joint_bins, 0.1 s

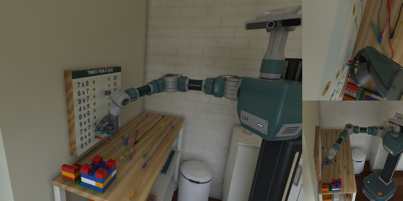R joints 87 47 -98 73 -109 66 -3, 714 -308 111, 76 22 -61, -40 -58 -71, 1, tips 17 34 107, 19 55 107, 7 45 64, -10 43 57, -22 42 51. Torso joints 590. Base. Camera 667 543 511, -24 -93 -26, -97 24 5

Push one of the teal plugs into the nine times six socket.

128 127 128 126 129 128 126 1 129 130 126 129 126 126 128 128 128 128 128 128 128 128 128 128 128 128 128
